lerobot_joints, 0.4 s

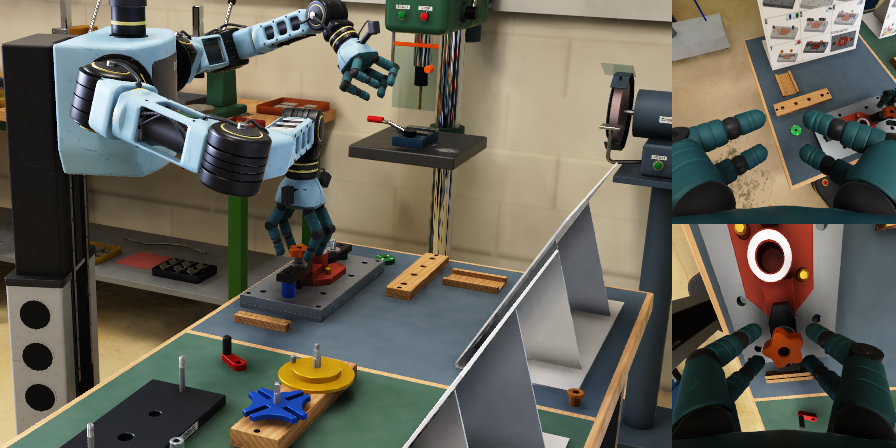R joints 76 37 -88 119 -103 90 -71, 373 -82 102, 0 -1 -100, 89 -46 0, 41, tips 19 -29 131, 19 29 131, -19 28 131, -19 -29 131. L joints 69 80 -49 119 -82 61 -92, 510 237 332, 56 -49 -67, -65 -76 0, 29, tips 19 23 109, 19 -23 109, -19 -23 109, -19 22 109. Torso joints 778. Base. Camera 510 -1755 655, -4 96 -29, 100 5 3
{"right_j1.pos": 76.1, "right_j2.pos": 37.0, "right_j3.pos": -88.0, "right_j4.pos": 118.8, "right_j5.pos": -103.0, "right_j6.pos": 90.1, "right_j7.pos": -70.8, "right_grip.pos": 37, "right_thumb_x.pos": 19.1, "right_thumb_y.pos": -28.8, "right_thumb_z.pos": 130.8, "right_index_x.pos": 18.6, "right_index_y.pos": 28.7, "right_index_z.pos": 131.4, "right_middle_x.pos": -18.6, "right_middle_y.pos": 28.3, "right_middle_z.pos": 131.0, "right_ring_x.pos": -18.6, "right_ring_y.pos": -28.9, "right_ring_z.pos": 131.0, "left_j1.pos": 68.5, "left_j2.pos": 79.6, "left_j3.pos": -49.1, "left_j4.pos": 118.9, "left_j5.pos": -82.1, "left_j6.pos": 61.0, "left_j7.pos": -92.0, "left_grip.pos": 26, "left_thumb_x.pos": 18.5, "left_thumb_y.pos": 22.7, "left_thumb_z.pos": 108.9, "left_index_x.pos": 18.6, "left_index_y.pos": -22.7, "left_index_z.pos": 109.2, "left_middle_x.pos": -18.6, "left_middle_y.pos": -22.9, "left_middle_z.pos": 108.7, "left_ring_x.pos": -18.6, "left_ring_y.pos": 22.4, "left_ring_z.pos": 109.0, "t1.pos": 778.4, "forward.pos": 0.0, "left.pos": 0.0, "turn_left.pos": 0.0}

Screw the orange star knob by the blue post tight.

{"right_j1.pos": 78.7, "right_j2.pos": 37.3, "right_j3.pos": -90.6, "right_j4.pos": 119.0, "right_j5.pos": -101.7, "right_j6.pos": 87.8, "right_j7.pos": -123.2, "right_grip.pos": 16, "right_thumb_x.pos": 18.3, "right_thumb_y.pos": -19.1, "right_thumb_z.pos": 130.9, "right_index_x.pos": 18.6, "right_index_y.pos": 16.3, "right_index_z.pos": 131.4, "right_middle_x.pos": -18.6, "right_middle_y.pos": 17.3, "right_middle_z.pos": 130.5, "right_ring_x.pos": -18.6, "right_ring_y.pos": -16.5, "right_ring_z.pos": 131.0, "left_j1.pos": 68.5, "left_j2.pos": 79.5, "left_j3.pos": -49.1, "left_j4.pos": 118.8, "left_j5.pos": -82.2, "left_j6.pos": 61.0, "left_j7.pos": -92.0, "left_grip.pos": 26, "left_thumb_x.pos": 18.5, "left_thumb_y.pos": 22.1, "left_thumb_z.pos": 108.8, "left_index_x.pos": 18.6, "left_index_y.pos": -22.9, "left_index_z.pos": 109.3, "left_middle_x.pos": -18.6, "left_middle_y.pos": -23.0, "left_middle_z.pos": 108.6, "left_ring_x.pos": -18.6, "left_ring_y.pos": 22.5, "left_ring_z.pos": 108.9, "t1.pos": 778.3, "forward.pos": 0.0, "left.pos": 0.0, "turn_left.pos": 0.0}
